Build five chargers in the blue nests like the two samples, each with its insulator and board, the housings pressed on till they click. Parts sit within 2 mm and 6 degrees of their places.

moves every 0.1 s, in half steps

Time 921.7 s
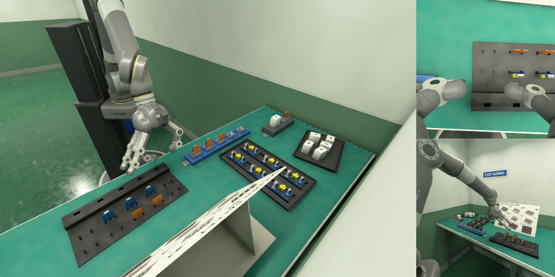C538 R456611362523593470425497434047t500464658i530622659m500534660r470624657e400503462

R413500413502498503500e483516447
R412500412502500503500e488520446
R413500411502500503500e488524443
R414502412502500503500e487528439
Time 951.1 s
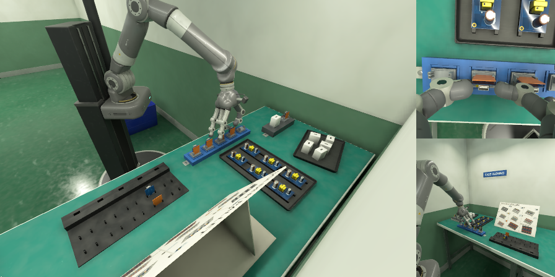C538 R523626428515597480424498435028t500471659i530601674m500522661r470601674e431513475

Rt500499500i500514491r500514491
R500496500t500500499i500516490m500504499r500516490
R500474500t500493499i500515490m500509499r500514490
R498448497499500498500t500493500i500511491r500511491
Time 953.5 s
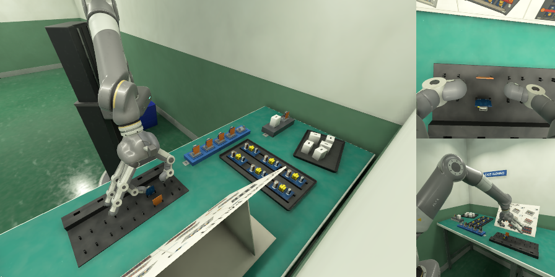C538 R454622338523593471426497432047t500464658i530625656m500534660r470624657e404514442

R496556495
R500542500
R502524503
hold
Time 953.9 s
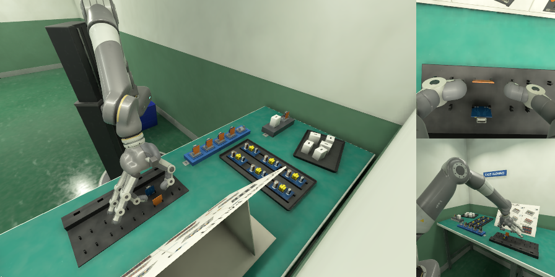C538 R454630338523593470426497433047t500464658i530625656m500534660r470624657e404517438

hold
hold
R502508499t500503500m500496500
R502514499t500504500m500495500
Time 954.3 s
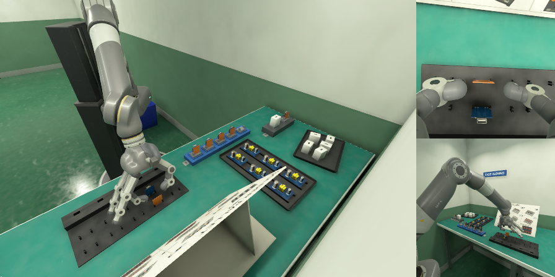C538 R454631338523592470426497433044t500465658i530625656m500532660r470624657e404517438

R502516499
R500514500t500506500m500495500
R498510501t500506500m500495500
hold
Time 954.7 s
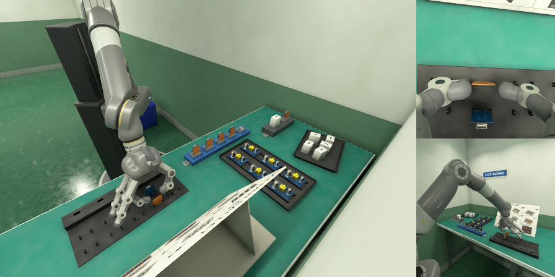C538 R454634338523592470426497433032t500470658i530625656m500526660r470624657e404518436

R500502500t500504500m500496500
Rm500496501
Rt500503500m500496501
Rt500503500m500495500
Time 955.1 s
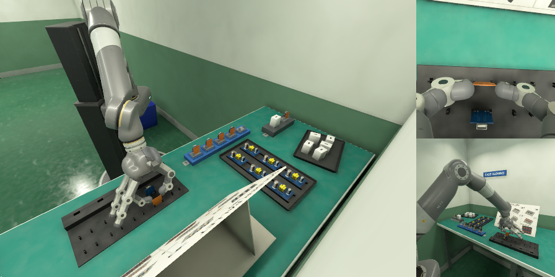C538 R454634338523592470426497433025t500474658i530625656m500522660r470624657e405518436

Rt500504500m500495500
Rt500500499i500499501m500498499
R500496500t500501498i500496504m500495497r500498503
R500474500t500502498i500493506m500494497r500494505
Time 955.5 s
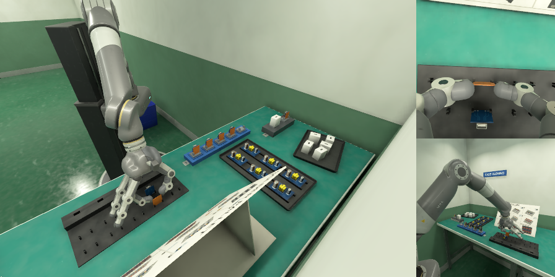C538 R454633338523592470426497433024t500473658i530623658m500521660r470624658e404518436

R501446502t500504498i500493506r500493506
R503422507i500492506r500492506
R511412514i500492506r500492506
R535426541i500492506r500492506
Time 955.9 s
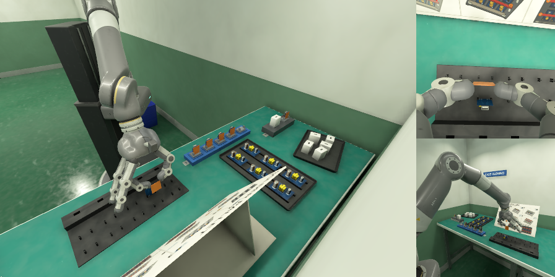C538 R456616340524592469426497433024t500473658i530614666m500521660r470614665e403513443

R560450572498502501500i500492505r500492505
R574476589i500493505r500492505
R579492596498500501500i500494503r500492505
R579500596498500501500i500495503r500493504
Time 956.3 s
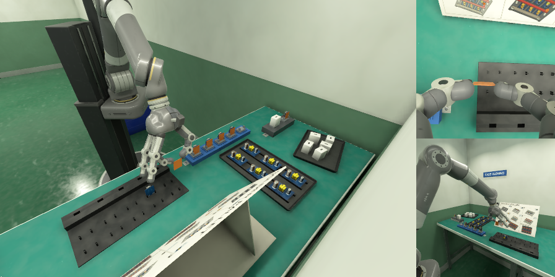C538 R472611360523592468426495433024t500473658i530605671m500521660r470604671e406507456

R580500597498502501500
R579500596496502501500i500496502r500497502e514490543
R579502596
R579500596498500501500
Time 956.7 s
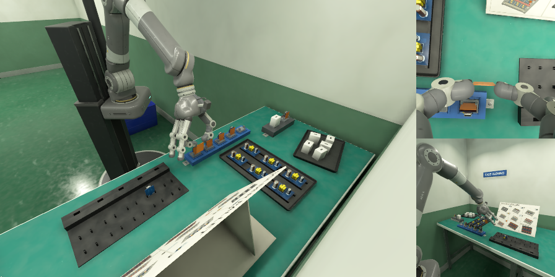C538 R490611382522591465425493434024t500473658i530601674m500521660r470601674e410505467

R580500597498500501500
R579502598498500501500
R579502598498500501500
R579500596497500500500
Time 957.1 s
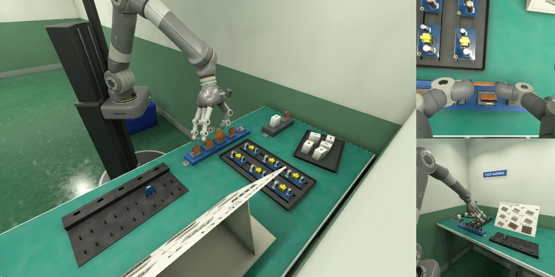C538 R508611404521591464425491435024t500473658i530600674m500521660r470601674e417506475

R579500596497502500500
R580498597497502500500
R579500596497500500500
R574504589
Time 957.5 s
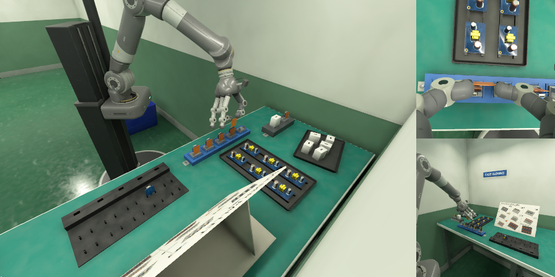C538 R525611425521590461424490436024t500473658i530600674m500521660r470601674e425509483

R569510583498500501500
R556524568498500501500
R541536552e536524513
R521540527e525518503
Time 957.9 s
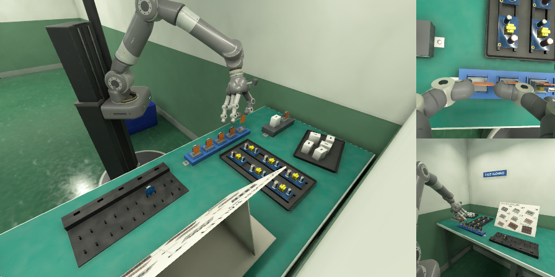C538 R537617439520590460424489436024t500473658i530600674m500521660r470600674e435514488

R506536508e516512500
R500522500e507504499
Re503500500
hold
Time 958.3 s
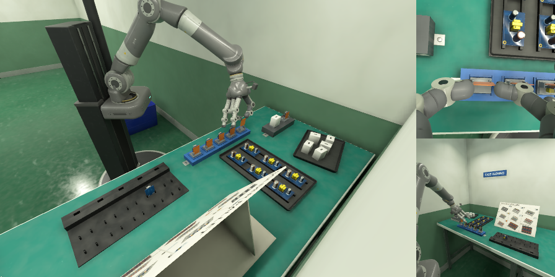C538 R537621439520590461424489436024t500473658i530600674m500521660r470600674e437516488

hold
R500504500
R501508502
R501508502
R500508500
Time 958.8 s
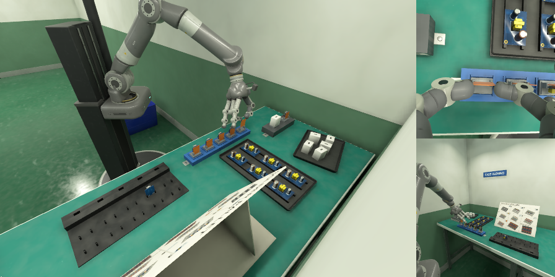C538 R537623439520590461424489436024t500473658i530600674m500521660r470600674e438516488

R500506500
R501504502
R501502502
R501502502
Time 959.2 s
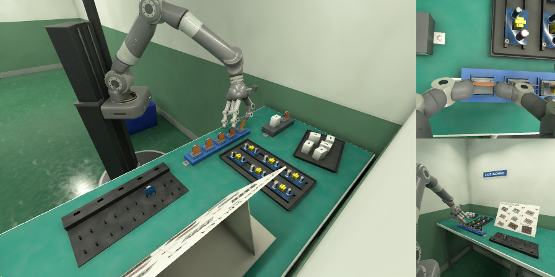C538 R537624439520590461424489436024t500473658i530600674m500521660r470600674e438517488

R500504500
R500504500
hold
hold
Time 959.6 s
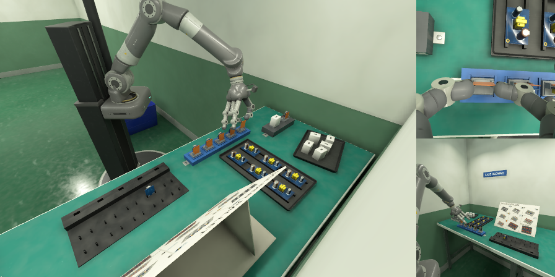C538 R537624439520590461424489436024t500473658i530600674m500521660r470600674e438517488

R498508497505500496500
R495514497508500491500
R495512497507500492500
R499508498503500495500
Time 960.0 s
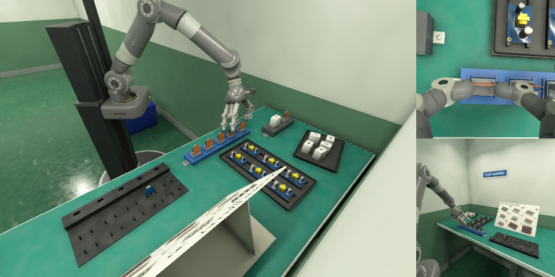C538 R537626439524590464424495436024t500473658i530600674m500521660r470600674e437516487

R500506500503500498500
hold
hold
hold
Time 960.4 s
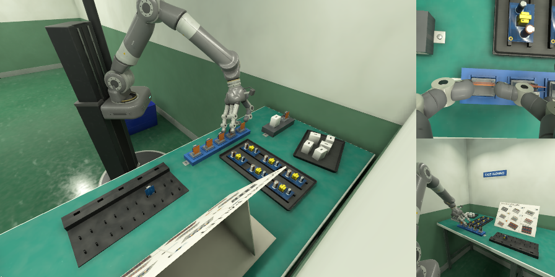C538 R537627439525590465424497436024t500473658i530600674m500521660r470600674e437516486

R500500500t500502499m500497499
R500498500t500499500m500499500
Rt500498500m500502500
Rt500497500m500503500
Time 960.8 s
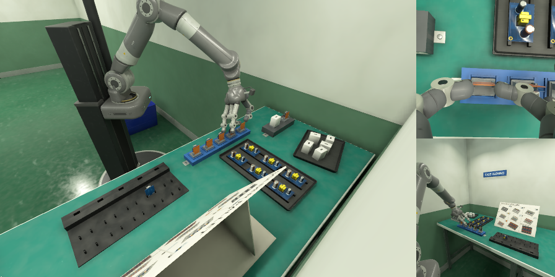C538 R537627439525590465424497436026t500472658i530600674m500522661r470600674e436516486

Ri500506497m500506500r500506497
Rt500499500i500515491r500515491
Ri500516490r500515490
R499496498t500498500i500514490m500503500r500515489
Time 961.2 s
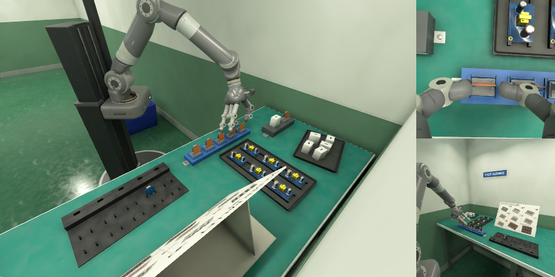C538 R537627439525590465424497436032t500471658i530615665m500527661r470614666e436515486

R499474498t500493500i500511491m500508499r500509492
R498448497r500510492
R485432484i500505496r500505496
R464434465501500502500m500502500
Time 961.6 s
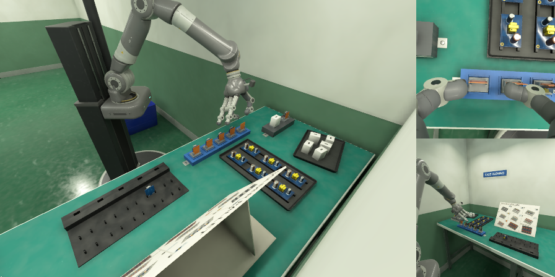C538 R534615436526590465424497436046t500465658i530624657m500534660r470621660e432512486

R440458441i500501499r500504496
R422484422502500503500
R414496415502498503500
R413498413502498503500i500503497
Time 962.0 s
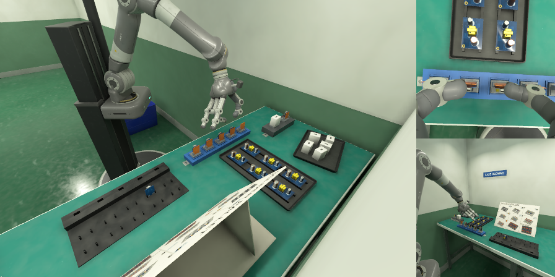C538 R517611419525591467424497435047t500464658i530621660m500534660r470624657e420506481

R413500413504500502500
R413500413504500502500e457488468
R412500412502500503500
R412500412502500503500
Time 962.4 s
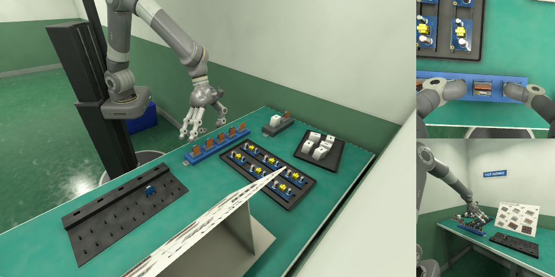C538 R497611399523592469425497434047t500464658i530622660m500534660r470625657e411503474

R413500413502500503500i500504496
R413500413502500503500
R412498412502500503500
R412500412502498503500i500503497
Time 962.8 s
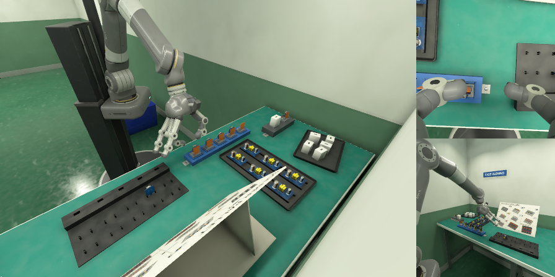C538 R477611380522593471425497434047t500464658i530622660m500534660r470625657e406503468

R412500412502498503500
R413500413502500503500i500503497
R413502413
R416506414501500502500
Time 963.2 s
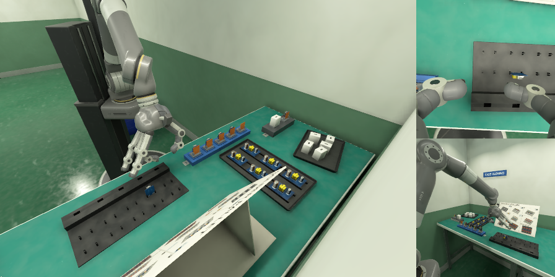C538 R458612360520594473426497433047t500464658i530621660m500534660r470625657e402505460

R423522423
R433542436501500502500i500503497e489522445
R456560458501500502500
R478566479
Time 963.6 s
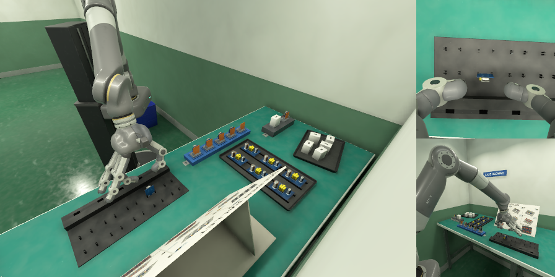C538 R445622348519595475426498433047t500464658i530620661m500534660r470625657e401510448

R496556495i500503497
R500542500498500501500
R498524501i500503497
Ri500503497
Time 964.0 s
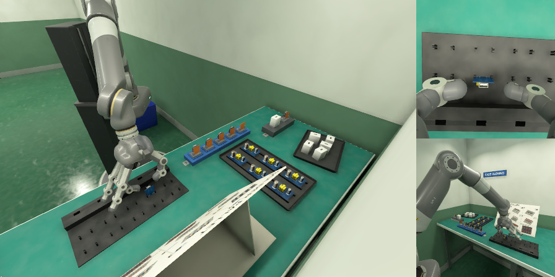C538 R445630348519595475426497433047t500464658i530618662m500534660r470625657e402512444

Ri500503497
Ri500503497
Rt500503500i500507494m500496500
R500508500500502500500t500504500i500508493m500495500
